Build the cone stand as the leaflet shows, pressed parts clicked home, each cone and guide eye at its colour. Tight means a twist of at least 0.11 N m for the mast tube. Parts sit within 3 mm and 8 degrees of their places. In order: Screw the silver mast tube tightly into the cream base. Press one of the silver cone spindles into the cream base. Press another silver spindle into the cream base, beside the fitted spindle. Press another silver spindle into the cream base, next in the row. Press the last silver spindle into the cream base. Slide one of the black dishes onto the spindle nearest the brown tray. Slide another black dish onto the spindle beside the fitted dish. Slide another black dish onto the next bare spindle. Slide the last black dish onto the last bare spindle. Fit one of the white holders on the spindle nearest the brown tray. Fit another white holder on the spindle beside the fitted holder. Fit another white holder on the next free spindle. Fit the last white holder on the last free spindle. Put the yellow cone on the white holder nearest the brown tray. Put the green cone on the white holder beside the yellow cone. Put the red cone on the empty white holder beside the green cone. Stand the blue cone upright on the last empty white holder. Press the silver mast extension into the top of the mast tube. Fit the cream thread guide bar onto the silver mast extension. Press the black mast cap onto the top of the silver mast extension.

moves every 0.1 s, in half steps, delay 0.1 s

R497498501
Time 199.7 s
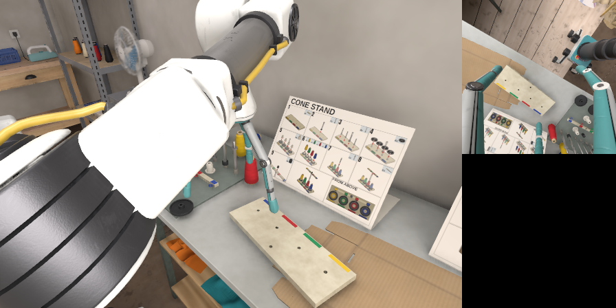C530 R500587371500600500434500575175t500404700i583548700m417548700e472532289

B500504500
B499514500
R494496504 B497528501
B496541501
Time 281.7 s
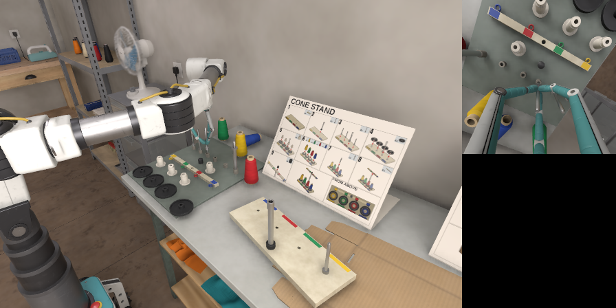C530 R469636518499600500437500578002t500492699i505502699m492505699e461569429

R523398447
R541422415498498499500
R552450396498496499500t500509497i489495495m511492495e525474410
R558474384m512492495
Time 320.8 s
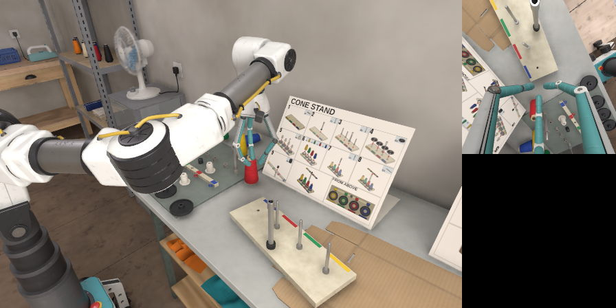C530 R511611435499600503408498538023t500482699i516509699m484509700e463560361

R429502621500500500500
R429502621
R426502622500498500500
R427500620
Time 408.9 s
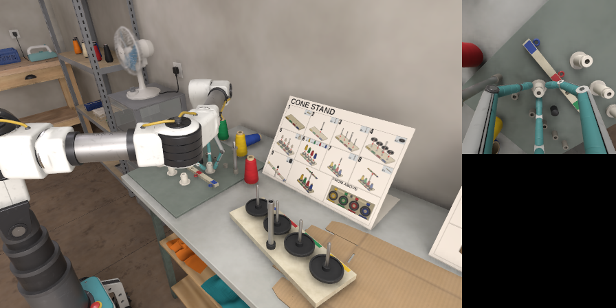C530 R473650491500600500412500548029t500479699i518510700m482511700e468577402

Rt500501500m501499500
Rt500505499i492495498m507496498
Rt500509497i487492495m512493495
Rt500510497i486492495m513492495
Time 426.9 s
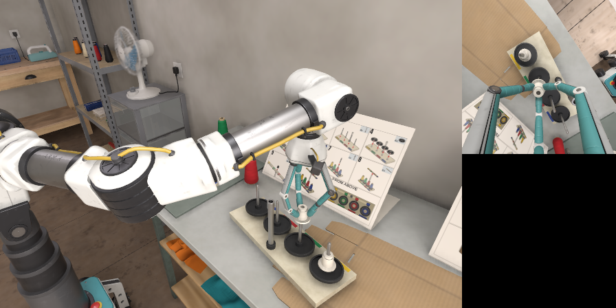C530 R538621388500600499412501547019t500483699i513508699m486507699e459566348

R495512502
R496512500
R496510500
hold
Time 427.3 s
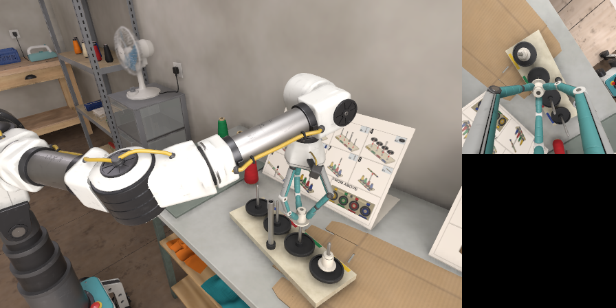C530 R537624389500600499412501547019t500483699i513508699m486507699e458567348

hold
hold
R496498500
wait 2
R497510501i491492496m510491496
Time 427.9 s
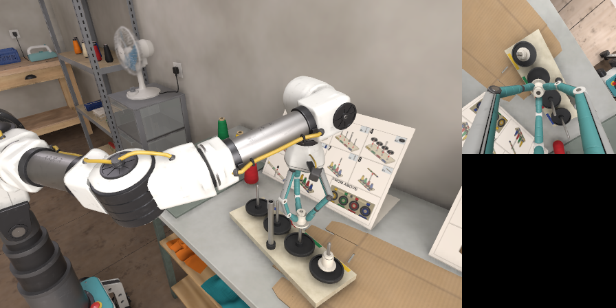C530 R537625389500600499412501547019t500483699i513508699m486507699e458567348

R497526501
R496546498
R496558498
R496558498e502514501
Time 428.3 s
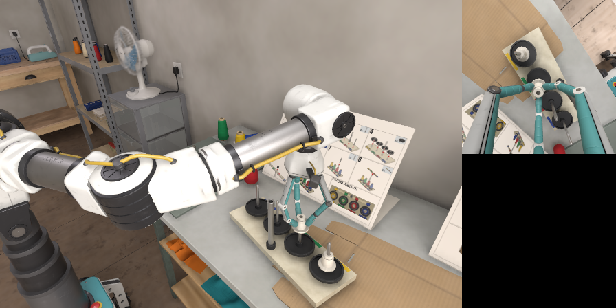C530 R537630389500600499412501547019t500483699i513507699m486507699e458568347

R497552501e503512504
R497538501e501508503
R496526500
R496512500
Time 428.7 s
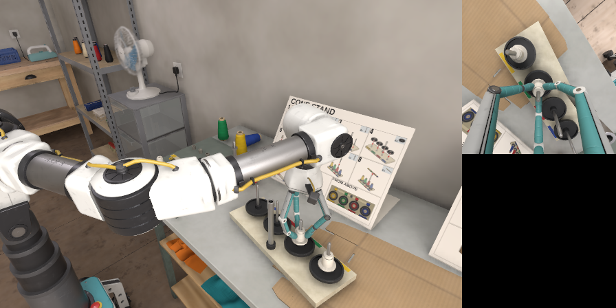C530 R538639389500600499412501547019t500483699i513507699m486507699e458570347

hold
Rt500512496m511492495
Rt500513496i489491496m513491495
Rt500515496i487490495m515489494
R497500501t500515495i486489494m515489494
Rt500508498i493494497m508494497
Rt500500499i500500501m500500501
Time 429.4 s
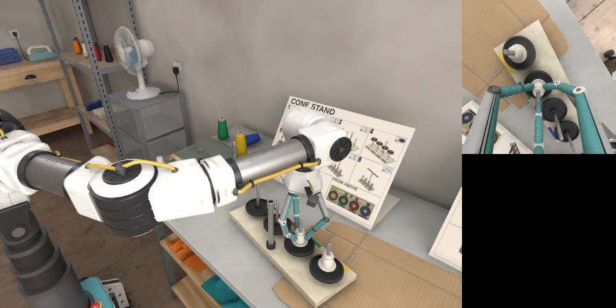C530 R537640389501600499412501547018t500483699i513507698m487507699e458571346

Rt500499500i501501500m499500500
Rt500498500i501501500m498501500
Rt500498500i502501499m498501499
Rt500498500i502501500m498501500
Rt500494500i507504500m494504500
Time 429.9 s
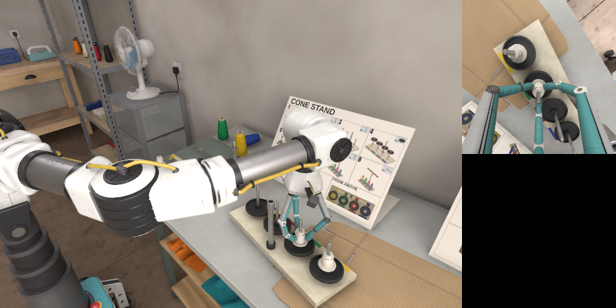C530 R538641389500600499412501547024t500480699i515509699m484508699e458571346

Rt500495501i506504501m494504501
Rt500496501i505503501
hold
R496488500m499501500
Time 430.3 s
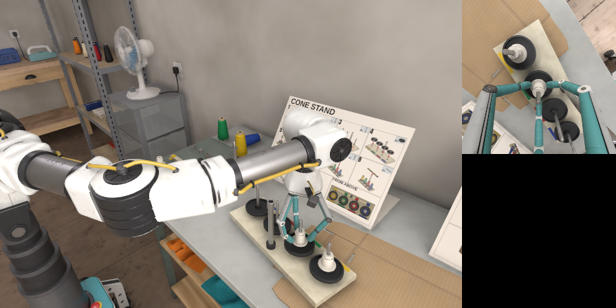C530 R538641389500600499412501547038t500474699i522513700m478512700e458571346

R496472500
R496446500
R496418500
R496396503
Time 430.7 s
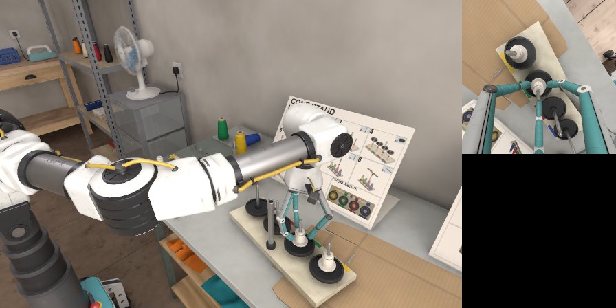C530 R537637388500600499412501547039t500474700i522513700m477513700e458570346

R494384504
R484384515
R469392527
R451414547
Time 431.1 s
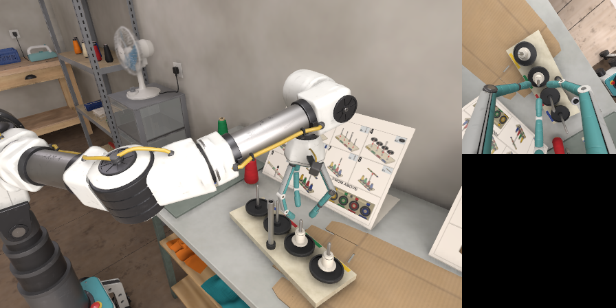C530 R537619389501600500412501547039t500474700i522513700m477513700e458565348

R432444567
R416476582
R408498591
R404510594e498506495
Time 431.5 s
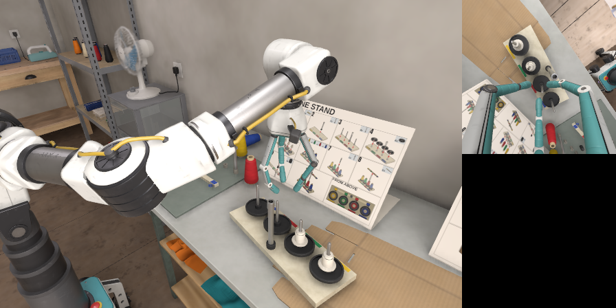C530 R527608399501600499412501547039t500474700i522513700m477513700e458563348

R403516595
R401520595
R403524595
R403526595
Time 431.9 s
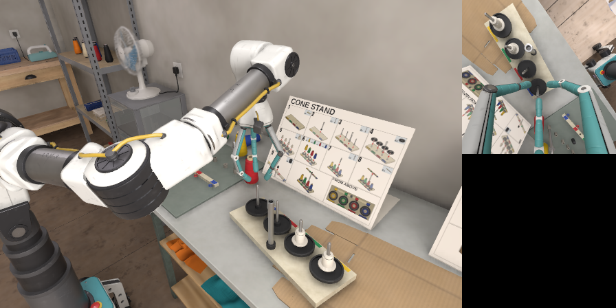C530 R511611415501600499412502547039t500474700i522513700m477513700e458564348

R403526595
R403526595
R401526595
R403526595e519502549
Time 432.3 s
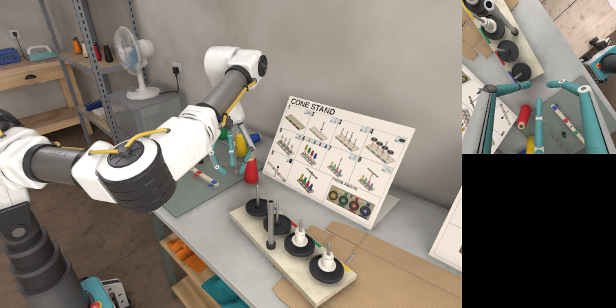C530 R495616432501600499412502547039t500474700i522513700m477513700e461565353

R403524595
R403524595
R404526594
R404526594501498503500
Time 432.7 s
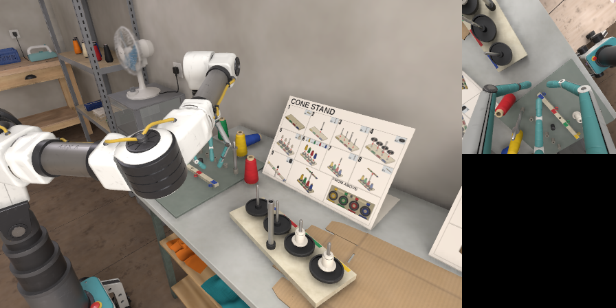C530 R479620448501600499412501547039t500474700i522513700m477513700e464565363

R404526594
R403526595e515504585
R405526596502500501500
R405524596
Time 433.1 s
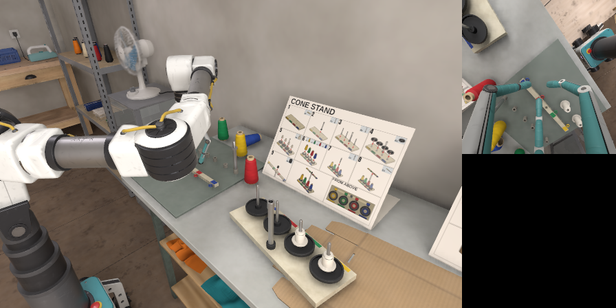C530 R462625464500600499411501546039t500474700i522513700m477513700e468567378

R404524594
R408524589
R417526580
R434532564
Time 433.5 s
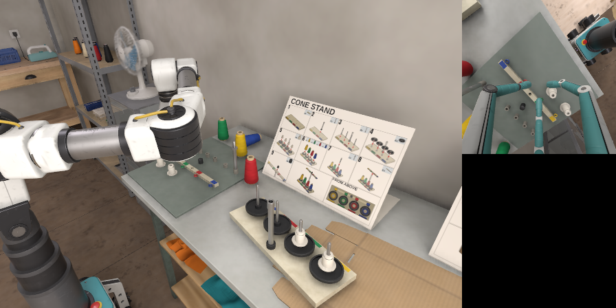C530 R447630481500600499411500546039t500474700i522513700m477513700e468567396

R455540543
R474540523
R487536509
R495526502
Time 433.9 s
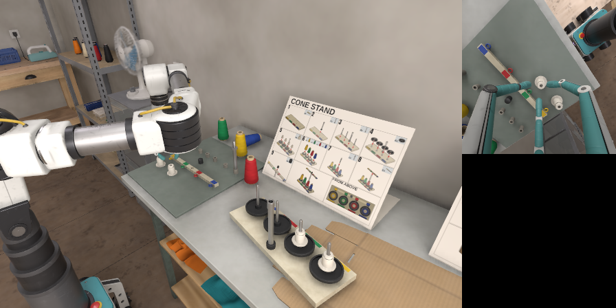C530 R438637490500600499411500547039t500474700i522513700m477513700e467571407

R497516501
R498510499
hold
hold
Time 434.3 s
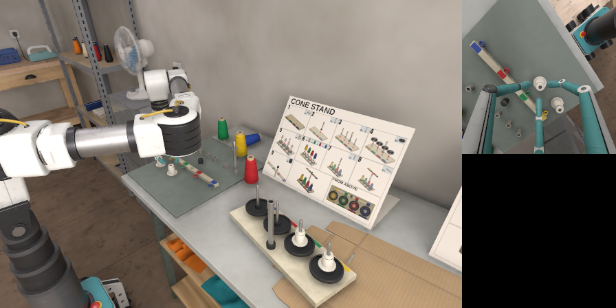C530 R437641490500600500411500546039t500474700i522513700m477513700e467573407

hold
R494508504
R491518505501500498500
R491530505
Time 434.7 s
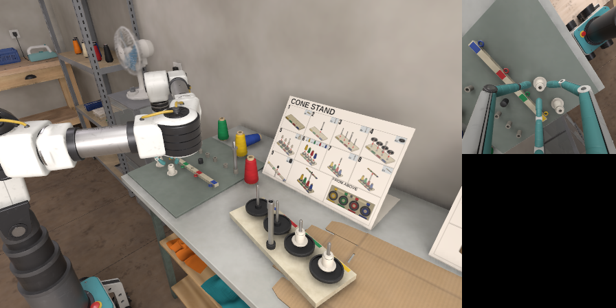C530 R437642490500600500411500546039t500474700i522513700m477513700e467573407

R492534503
R495534502
R496532500
R497520501
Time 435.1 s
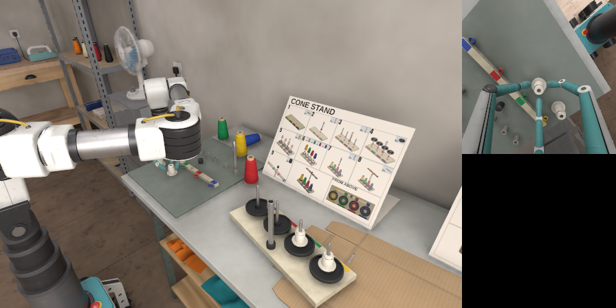C530 R436648491500600500411500547039t500474700i522513700m477513700e467576408

hold
R497500501
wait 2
Rt500506500i495497500m505497500
Rt500511500m509495500
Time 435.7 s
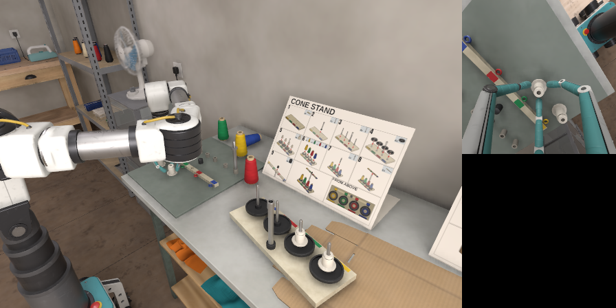C530 R436650491500600500411500546039t500474700i522513700m477513700e467577408

Rt500505500i495497500m504497500
Rt500504500i495497500m505497500
Rt500503499i496498499m504498499
Rt500510497i490494496m511494496
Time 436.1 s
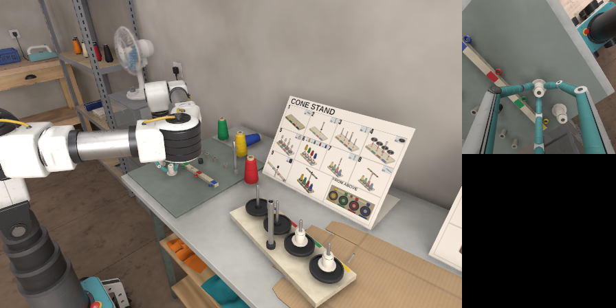C530 R436650491500600500411500546024t500482700i516509700m484509700e467577408

Rt500514495i484491493m517490493
Rt500515495i482490493m519489493
R497490501i483490493m518489493
R498474499
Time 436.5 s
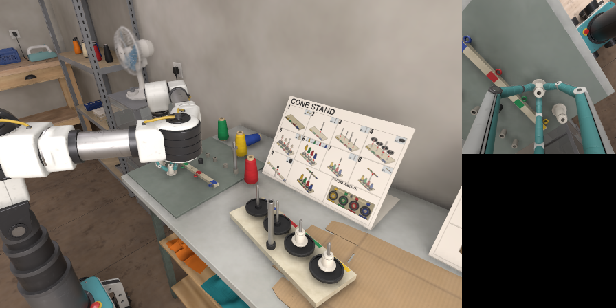C530 R436650491500600500411500546019t500485699i514509699m487509699e467577408

R505458494e503476488
R518448480
R539450461
R560456440
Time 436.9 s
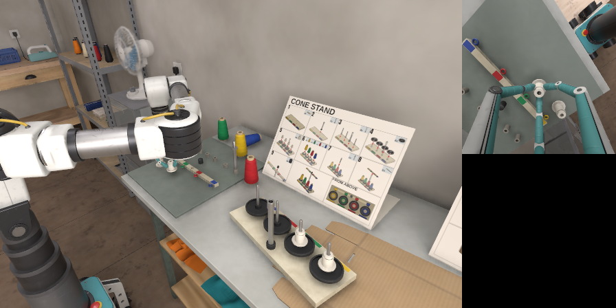C530 R438644490500600500411500546018t500485699i514509699m487509699e467574406

R577462424
R588464414
R595464408
R598462407i484489494m517488493
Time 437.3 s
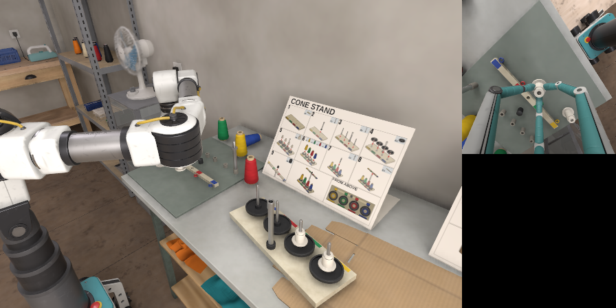C530 R450638478500600500411500546018t500485699i514509699m487509699e469571391

R598462407
R596462406e484482408
R595462408
R596462406
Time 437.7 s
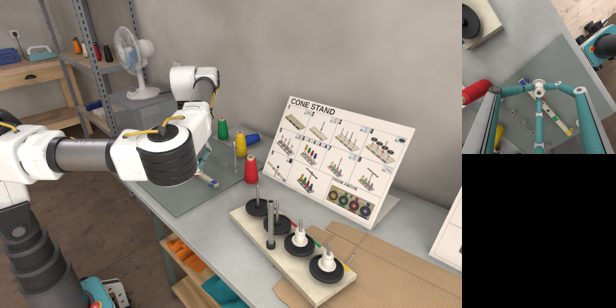C530 R467632462500600500411500546018t500485699i514508699m486508699e467569374

R596464406498502499500
R598464407
R598462407
R598462407
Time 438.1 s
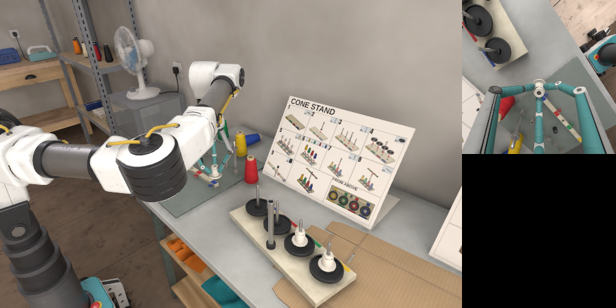C530 R485626446500600500412500547018t500485699i514508699m486508699e464567361

R596462406
R596462406
R596462406
R596462406
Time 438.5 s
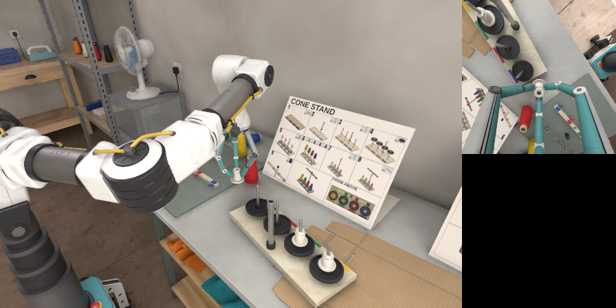C530 R502620430500600500412500547018t500485699i514508699m486508699e461566353

R592464411e495484491
R584468418
R568486433
R548512452
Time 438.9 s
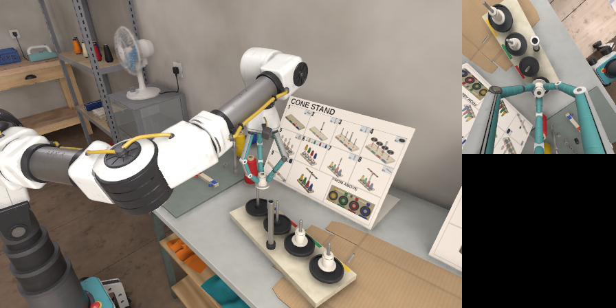C530 R520614413499600500412499547018t500485699i514508699m486508699e460563351

R527532471
R511534487
R502526496499500497500
R497518501
